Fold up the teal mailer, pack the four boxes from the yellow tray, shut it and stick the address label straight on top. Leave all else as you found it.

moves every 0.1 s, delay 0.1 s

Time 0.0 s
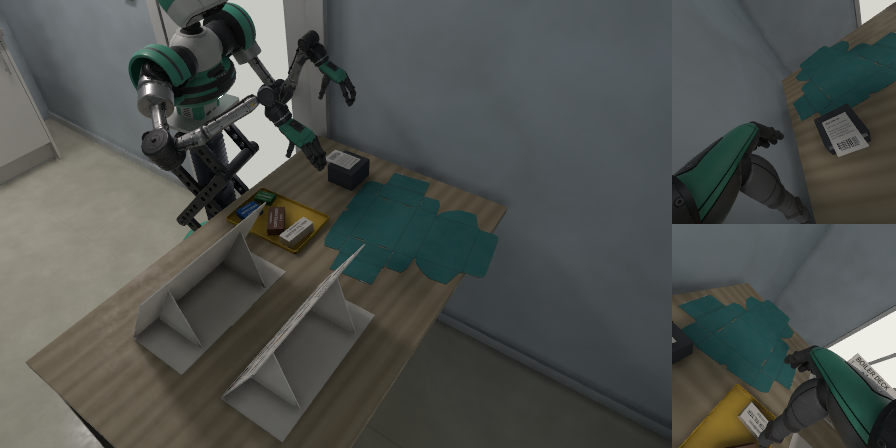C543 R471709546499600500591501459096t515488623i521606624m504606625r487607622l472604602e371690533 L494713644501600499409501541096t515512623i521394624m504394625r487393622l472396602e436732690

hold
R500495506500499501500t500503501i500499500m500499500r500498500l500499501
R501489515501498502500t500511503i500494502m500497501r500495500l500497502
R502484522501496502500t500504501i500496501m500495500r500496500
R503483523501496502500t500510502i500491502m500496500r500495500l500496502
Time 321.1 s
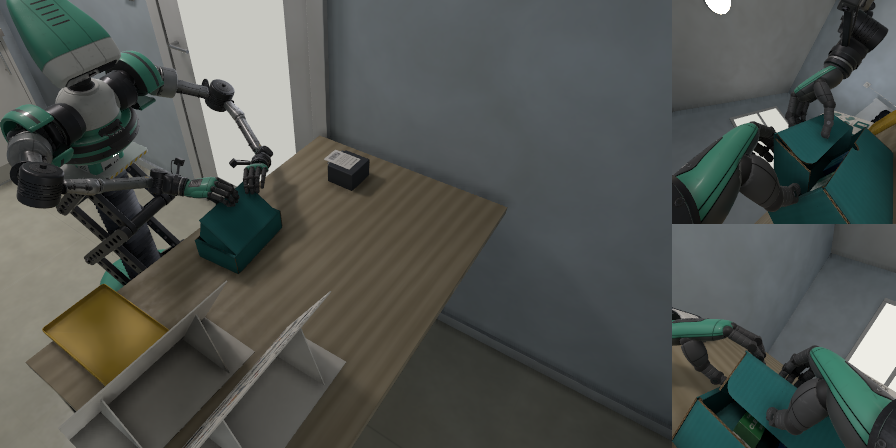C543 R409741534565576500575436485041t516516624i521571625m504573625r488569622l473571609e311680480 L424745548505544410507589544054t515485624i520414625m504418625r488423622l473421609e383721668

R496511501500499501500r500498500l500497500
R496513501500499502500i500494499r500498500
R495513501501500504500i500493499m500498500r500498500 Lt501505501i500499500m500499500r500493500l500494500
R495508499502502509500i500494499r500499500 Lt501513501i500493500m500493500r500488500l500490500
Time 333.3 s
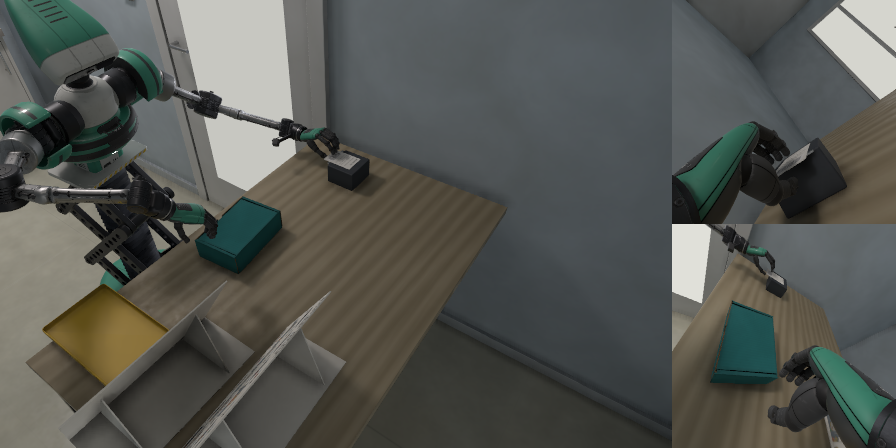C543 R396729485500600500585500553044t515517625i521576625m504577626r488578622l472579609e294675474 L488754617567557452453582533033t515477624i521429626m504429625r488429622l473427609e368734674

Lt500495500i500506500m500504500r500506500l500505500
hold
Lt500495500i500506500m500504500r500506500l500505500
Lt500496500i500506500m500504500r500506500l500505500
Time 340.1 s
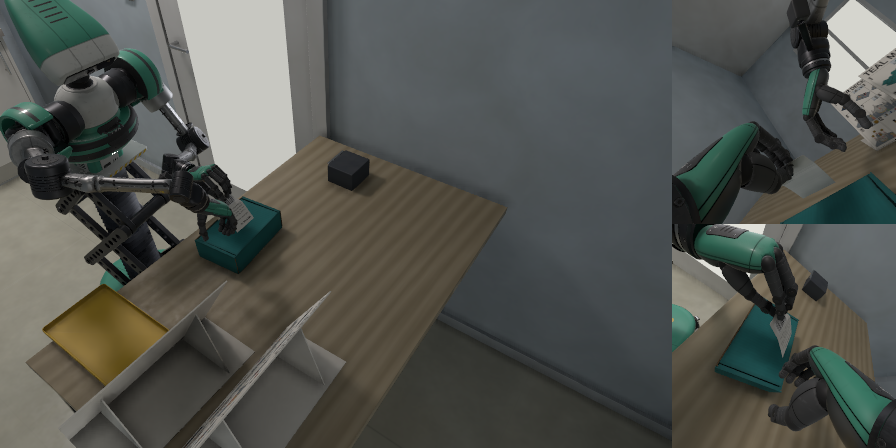C543 R406734493486598484564521574041t515519625i521574625m504574626r488575622l472578609e317676485 L408726524570557458451582529000t515459624i521449625m504447625r487451620l473450609e358750632

hold
hold
R501503506500500501500 L503506497499498500500
R503506512 L506511494498496501500
R505507515500500502500 L507515493498496501500
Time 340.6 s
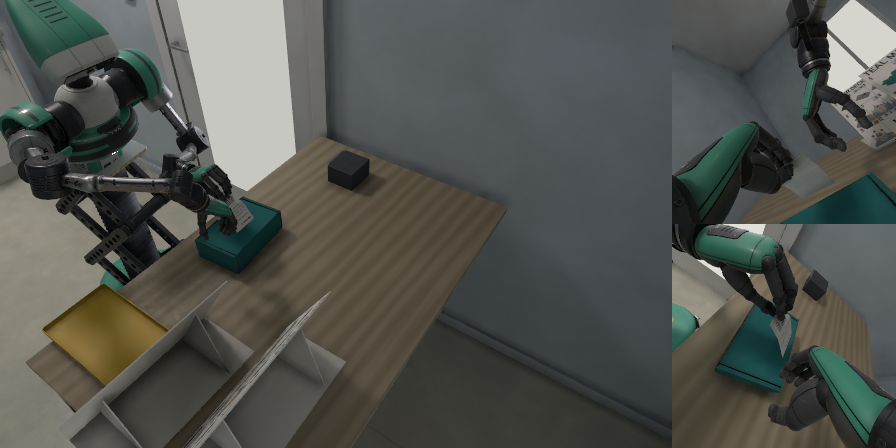C543 R406735494486598484563521574040t515519625i521574625m504574626r488575622l472578609e318676486 L409728523571557459450582528000t515459624i521449625m504447625r487451620l473450609e357750630

R505506515500500502500 L505514494498497501500
R504506515501500502500 L502513497499498501500
R504507515 L499511500t502489497i499509496
R504507515500500502500e507499508 L496510502501499502500
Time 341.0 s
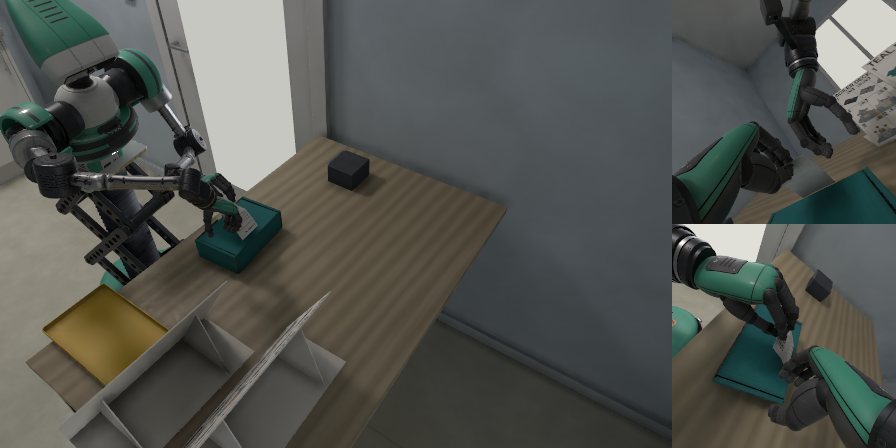C543 R408738501483597485563522574040t515519625i521574625m504574626r488575622l472578609e321677488 L411734521571557460448582524000t515459624i521449625m504447625r487451620l473450609e355751629

R504507515 L494510504502500503500
R504506513500501501500 L493509504503500504500
R503508511 L492510504503500505500
R503507510500500501500 L492510503503500505500
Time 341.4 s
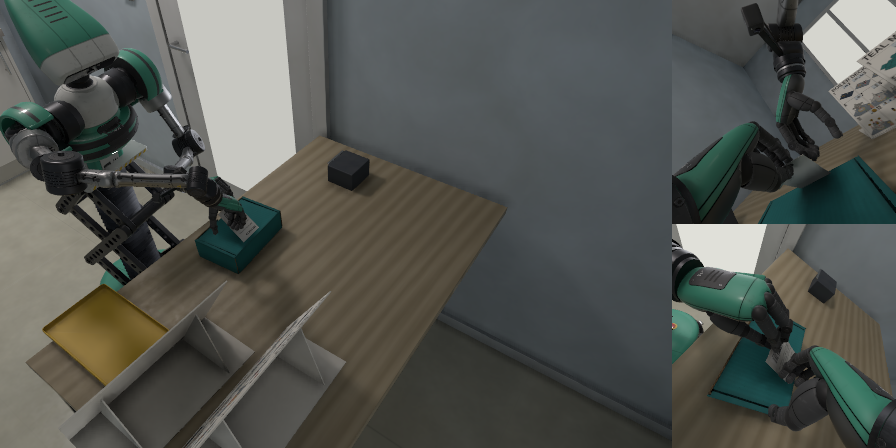C543 R410740505481597485563524574040t515519625i521574625m504574626r488575622l472578609e324678491 L409738522569562462444579526000t515459624i521448625m504447625r487451620l473450609e353752630

R503507510 L493511503503500505500
R503507509 L495511503503500505500
R503508508 L496511503502500505500
R502508507 L496512503502500505500e500501503
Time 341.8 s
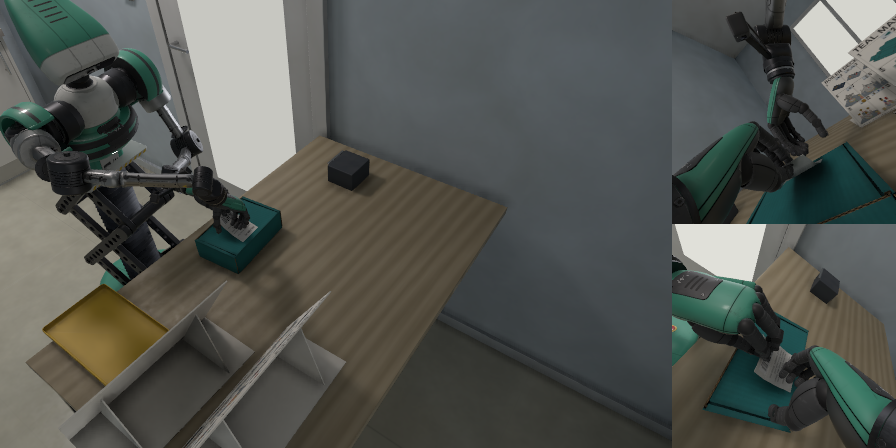C543 R411744509480597485563524574040t515519625i521574625m504574626r488575622l472578609e326679493 L406742524565568465439573529000t515459624i521448625m504447625r487451620l473450609e351753631

R502509507 L497512502503500504500
R502510506 L498507501502500503500
R501512504
R500513503
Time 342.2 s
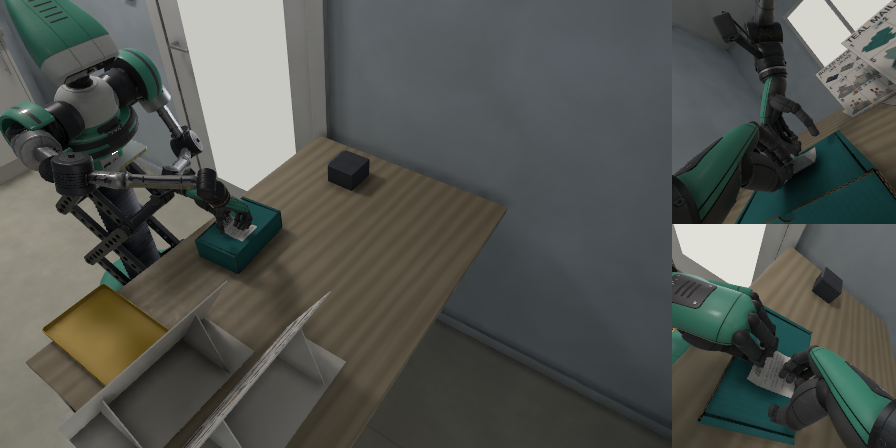C543 R412748512480597485563524574040t515519625i521574625m504574626r488575622l472578609e327681494 L405746525561572467435569531000t515459624i521448625m504447625r487451620l473450609e351753631

R500513503
R501513503
R501512502
R499511501
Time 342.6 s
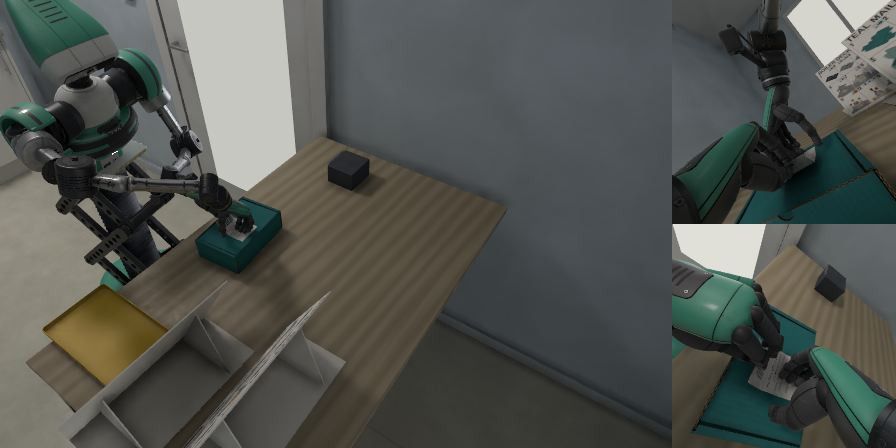C543 R413752513481597486563523574038t515519625i521570624m504573625r488575622l472578609e328684494 L405747524561572467435569531000t515459624i521449625m504447625r487451621l473450609e351753631

Ri501505501 L500499500
R498509498i501507502m500503501
Ri501509502m500504501
Ri501510502 Lt501492497i499507497m500502499
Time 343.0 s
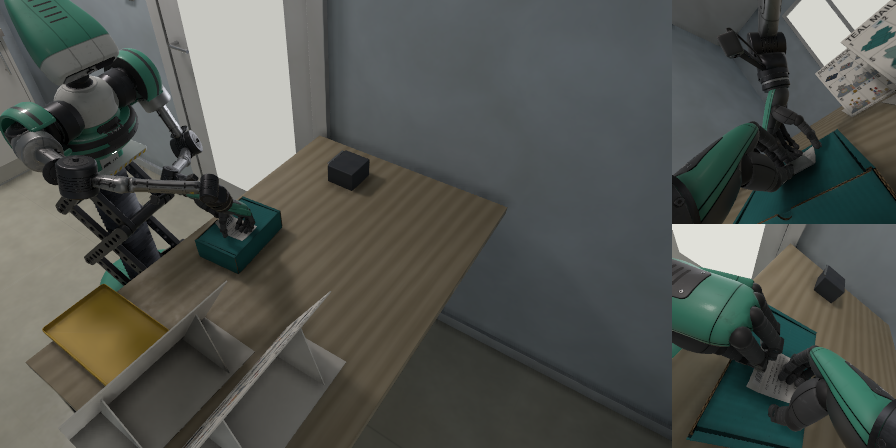C543 R413752514482597486563523574036t515519625i521569624m504572625r488575622l472578609e327684494 L405747524561572467435569531000t516459624i521449625m504447625r487451621l473450609e351753631

Rt500500499i501511502m500505501 Lt500497499i500502499m500501500
Ri501512502 L499498501t500501500i500499500m500499500r500499500l500499500
Ri500513502 L498499501t500501500i500499500m500498500r500498500l500498500
Ri500514502m499505502 L498499501t500499500m500499500r500499500l500499500
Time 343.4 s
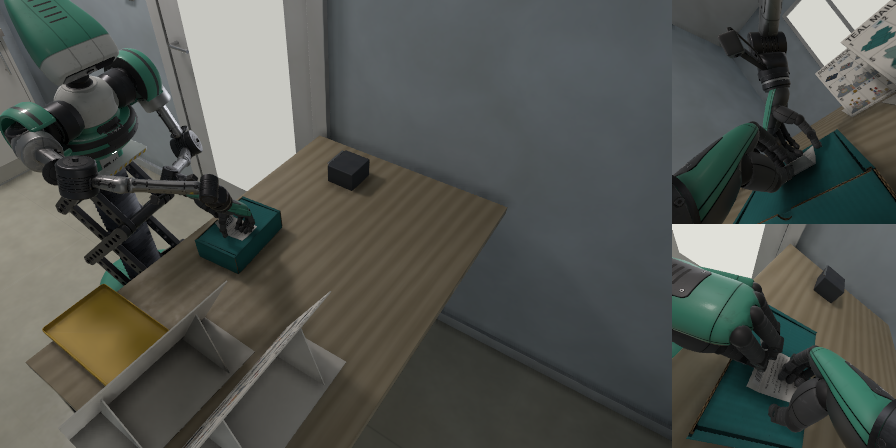C543 R413752513482597486563523574037t515519624i521570625m505573624r488575622l472578609e327684494 L404747525561572467435569531000t516462625i521448625m504446625r487450621l473449609e351753631

Rm499505502 L498498501t500499499i500499500m500499500r500499500l500499500
Ri500515501 Lt500500499i500497500m500498500r500498500l500498500
Ri500516501m499505502 L498497501t499506499i500491500m500492500r500492500l500490500
L497497502t499507498i500490500m500492500r500492500l499486500
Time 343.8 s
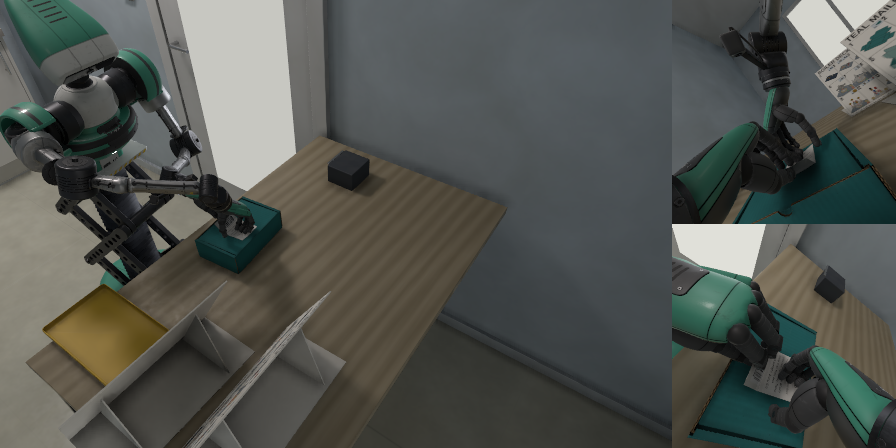C543 R412752513482597486563523574038t515519624i521571625m504574624r488575622l472578609e327684494 L404747525561572467435569531005t516465625i521446625m504444625r487448621l473447609e351753632

Ri500516501 L494498505t499506498r500491501l500490500
Ri501516501m499505503 L491497508r500493501l500494500
L489497510
Ri499513501m500506503 L488497510
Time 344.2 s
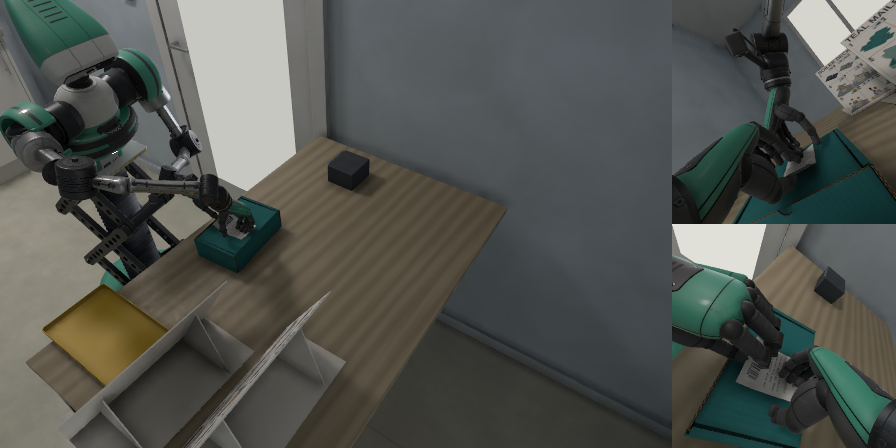C543 R412752514482597486562522575041t515519624i522577625m504574625r488575622l472578609e327684494 L402747528561572467435569531021t516473624i521437625m504437625r487437622l473434609e350754634

L488497510t498499499
Ri498509501 L489497510t499498500
L496501506t500498501
Ri498506500
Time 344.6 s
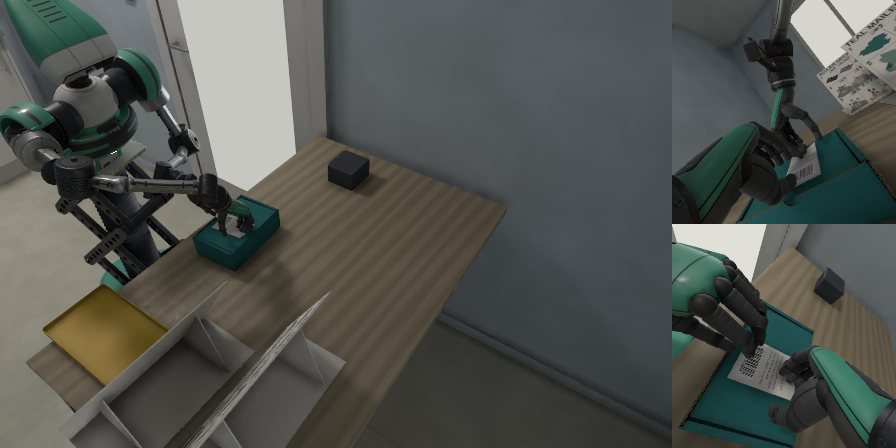C543 R412752514482597486563522575043t515519624i522579626m503575626r488575622l472578609e327684494 L397746531561572467435570531019t515471623i521437625m504437625r487436622l473434609e348755638

Ri498505500
Rm501505501 L502501499
Ri499504501
Ri499503501
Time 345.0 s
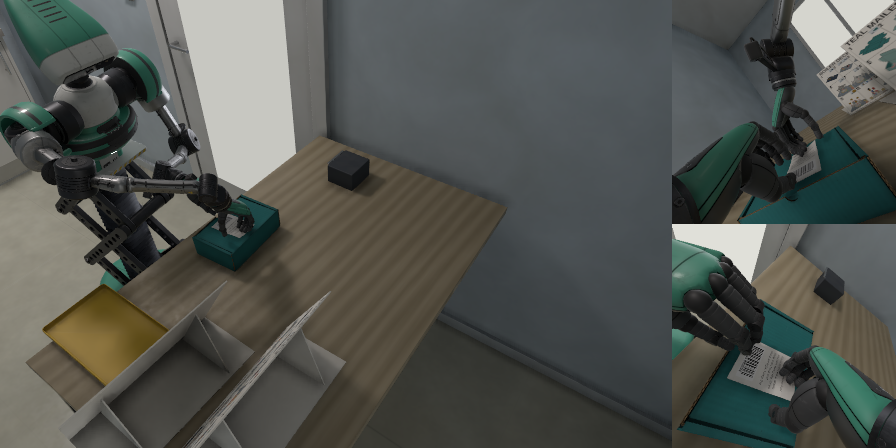C543 R412752514482597486563522575042t515519624i521579626m504574626r488575622l472578609e327684494 L397746532561572467435569531018t515470624i521437625m504437625r487436622l473434609e348755638

L503501499
Ri499502501 L504502498
hold
Ri499501500
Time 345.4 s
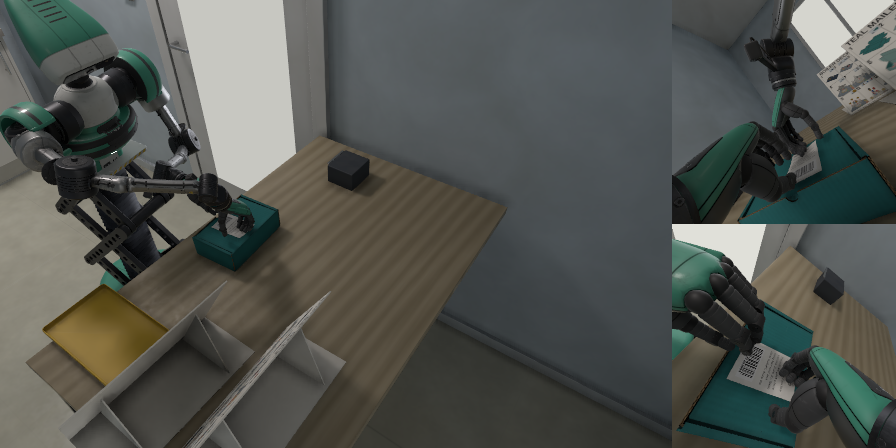C543 R413752514482597486563522575042t515519624i521577626m504575626r488575622l472578609e327684494 L398747531561572467435569531018t515470624i521437625m504437625r487436622l473434609e348755637

Ri499501500m500504501
hold
R499510496i499500500 L504499503
R499509496m499504501 L509496512
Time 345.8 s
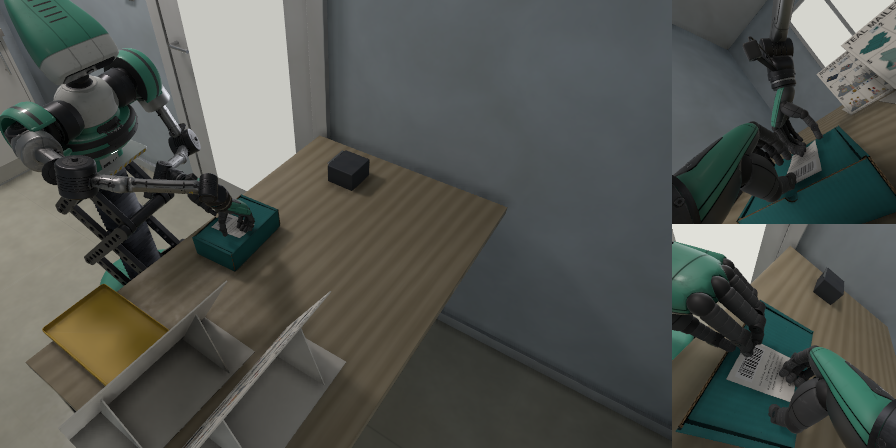C543 R413752514482597486563522575042t515519624i521577626m504575625r488575622l472578609e327684494 L398747532561572467435569531018t515470624i521437625m504437625r487436622l473434609e348755638

R499508496i499499500e502498503 L515495520e508497520
R499506496 L518497522e510496523
Ri500498500 L520500522
Ri500497500m500503501 L520502521
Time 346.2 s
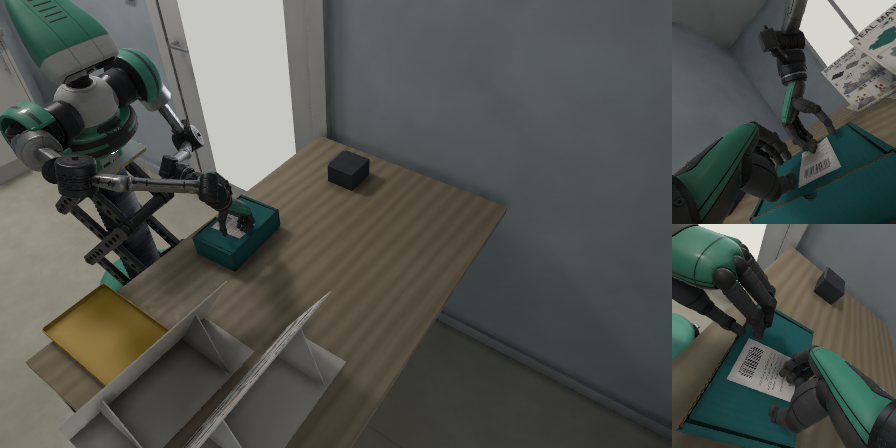C543 R413752514482597486563522575042t515519624i520577626m504575625r488575622l472578609e327683494 L404745539561572467435569531018t515470624i521437625m504437625r487436622l473434609e351754646

L519502522
L519502522
Ri500498499m499502501 L519502522
L519502521
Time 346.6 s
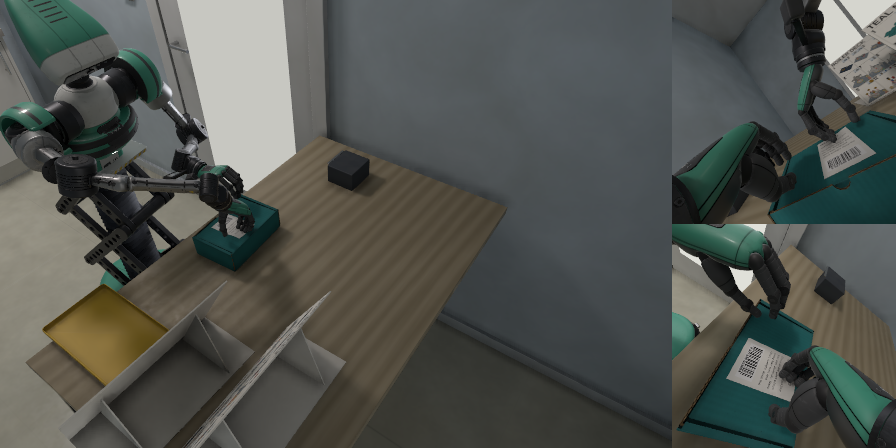C543 R413752514482597486563523575041t515519624i520574626m504576625r488575622l472578609e327683494 L412745549561572467435569531018t515470624i521437625m504437625r487436622l473434609e353752655

L517505517e505492519
Ri500501501m499502502 L513510511
Rm499501502 L509514505
R499505497 L505516501
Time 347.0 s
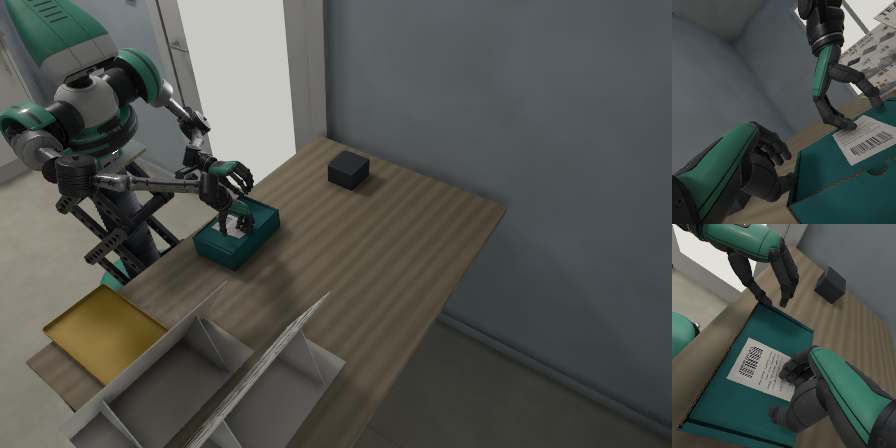C543 R413752514482597485563523575040t515519624i520574625m504575625r488575622l472578609e327683494 L418748555561572467435569531018t515470624i521437625m504437625r487436622l473434609e354749661

Ri501501500 L503513499
hold
hold
Rm500501502 Lt499508502
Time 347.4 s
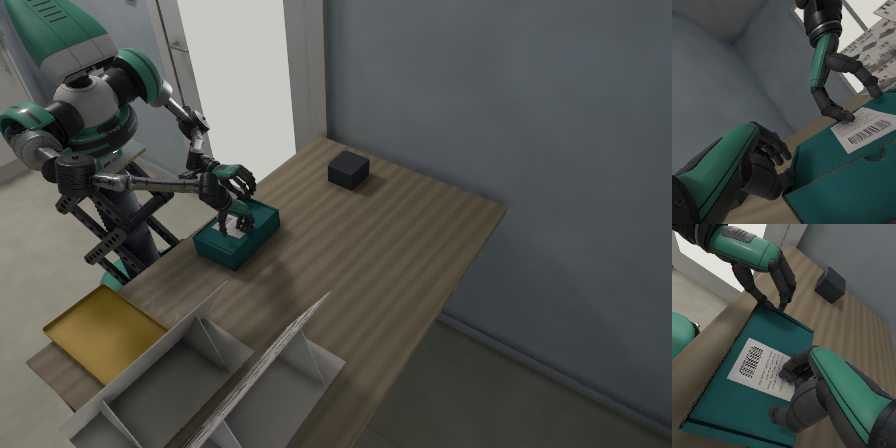C543 R412752514482597485563523574041t515519624i521574626m503575625r488575622l472578609e328683494 L418751555561572466435570531011t516463622i521437625m504437625r487436622l473434609e353750661

Lt499510503
R499505498 L502505499t499511503
R497505500500501502500 L502507499t499512503
R496504502500502502500m501501501 L503509499t499514503
R495503504 L503511499t499515503
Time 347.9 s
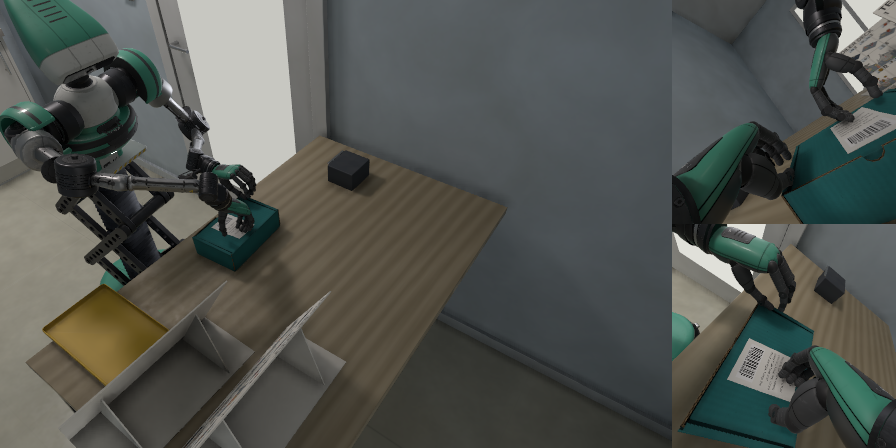C543 R412752515481597486564523574040t515519624i521574626m503573626r488575622l472578609e327682494 L418751555561571466436570531011t515463622i521437625m504437625r487436622l473434609e353750661

R495503500m501503501 L503511499t499517504
R493503490500501501500 Lt499519504
R495503488 Lt499521504
R502503497 Lt499523504
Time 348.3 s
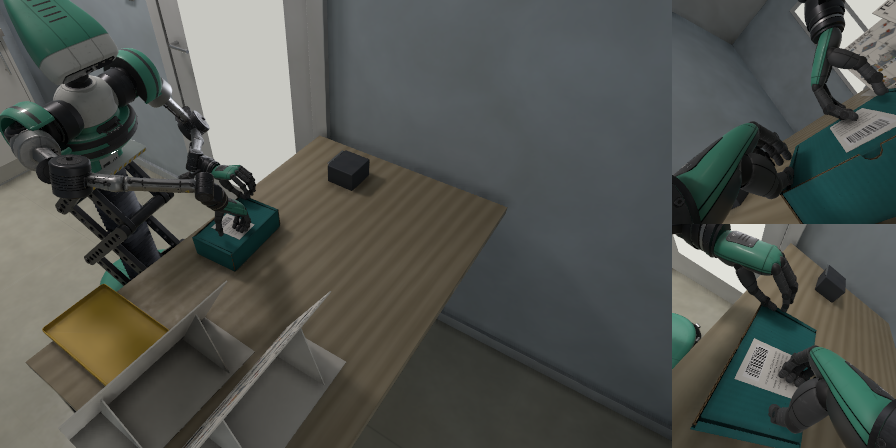C543 R409752513481597486564523573041t515519624i521574626m504575626r488575622l472578609e324682491 L418751555562571466436570531010t515462622i521437625m504437625r487436622l473434609e353750661

R509503510 Lt499524504
R513503518 Lt499526504
R512503521m500504501 Lt500527504
R507503520e509497510 Lt500528504
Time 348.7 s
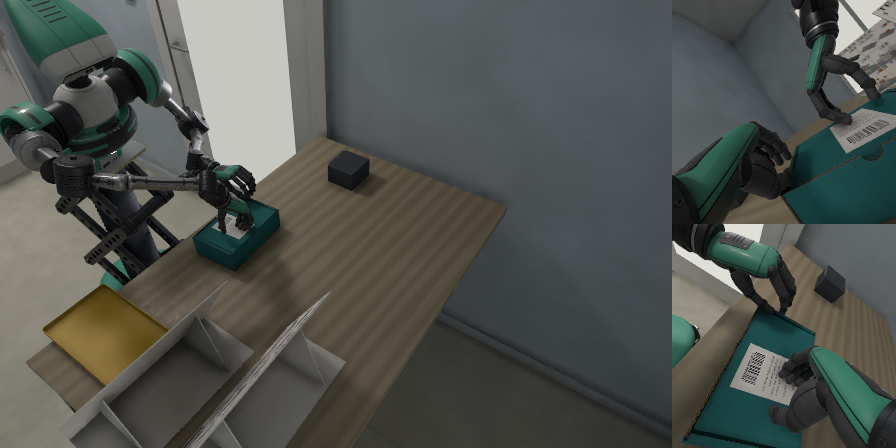C543 R413752519480597486564524573039t515519624i521574626m504573625r488575622l472578609e328683495 L418751555562571466436570531011t515463622i521437625m504437625r487436622l473434609e353750661

R498503518i499500500m500505501 Lt500530504
R489502515 Lt500531504
R484503507m500505501 Lt500531503
R483503495 Lt500532503
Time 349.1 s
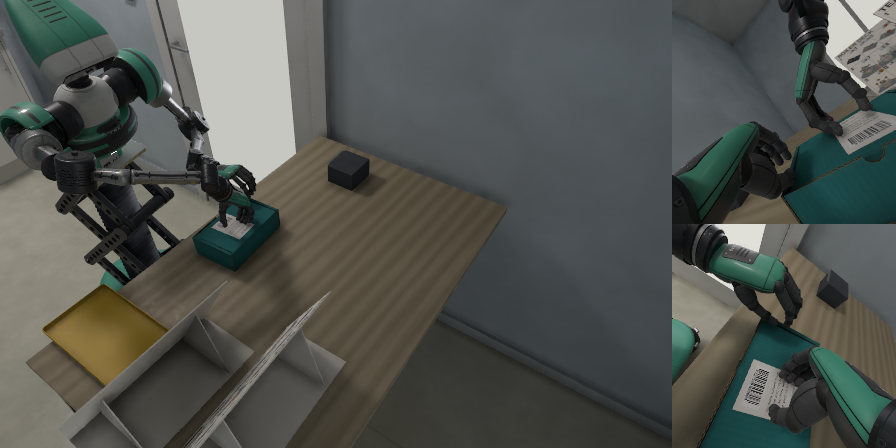C543 R409752525481597486564524573040t515519624i520574626m504575625r488575622l472578609e327680493 L418751555562571466436570531013t515465623i521437625m504437625r487436622l473434609e353750661

R485503485 Lt500532503
R487503479i501500500 Lt500533503
R487503479
R486504481m499500501e486496488 Lt499534502
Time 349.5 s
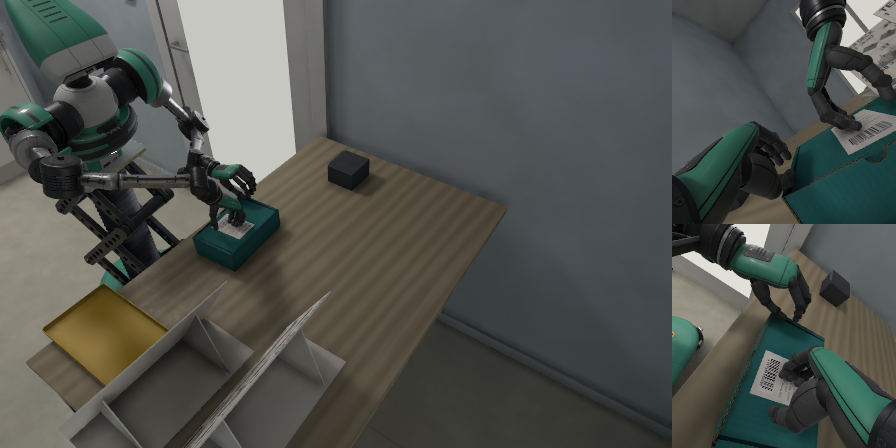C543 R402752518481597486565523573042t515519624i521574626m504577625r488575622l472578609e320680488 L419751555562571466436571531013t516465623i521437625m504437625r487436622l473434609e353750661

R483504488
R481504499m500499501 Lt500535502
R484504509
R493503516m500500501
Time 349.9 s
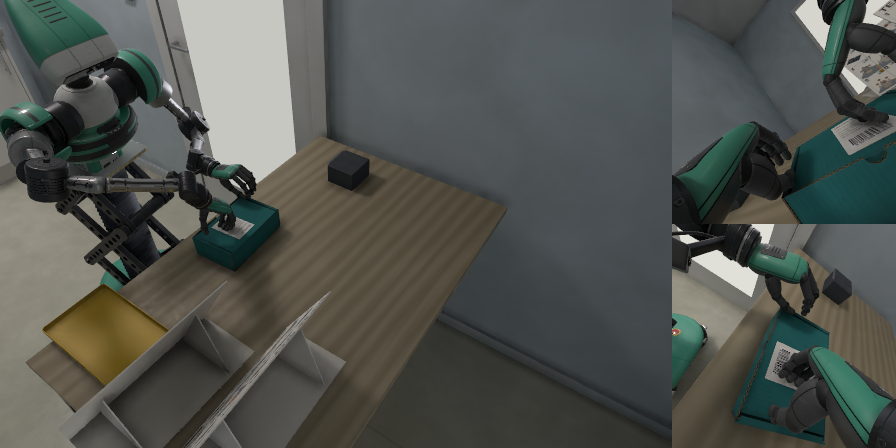C543 R396752518481597486565523573040t515519624i521574626m504574625r488575622l472578609e315677483 L419751555562571466436571531014t515466623i521437625m504437625r487436622l473434609e353750661

R502503519m500501501 Lt500535502
R509502521 Lt500536502
R512502521m500503501
R513502520m501504501
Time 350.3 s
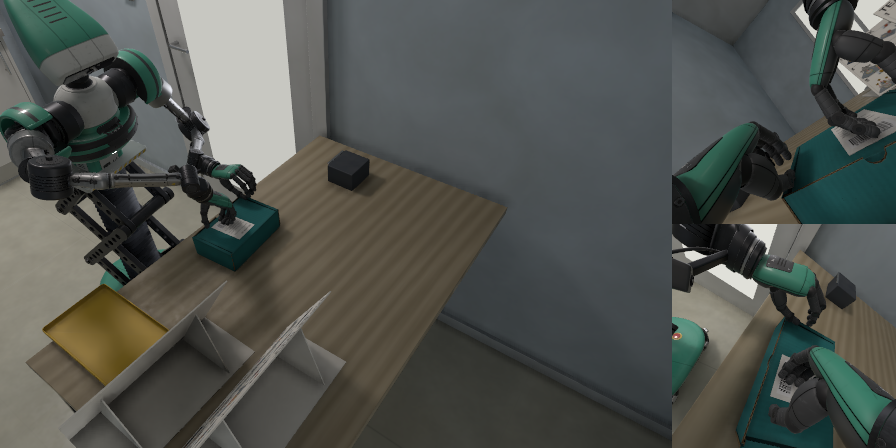C543 R398752526480597486564524573039t515519624i521574625m504572625r488575622l472578609e319677486 L419750555562571466436571531014t515466623i521437625m504437625r487436622l473434609e353750661

R511502517m501505501e513498512 Lt500537502
R507502509
Rm500506501
R502502499
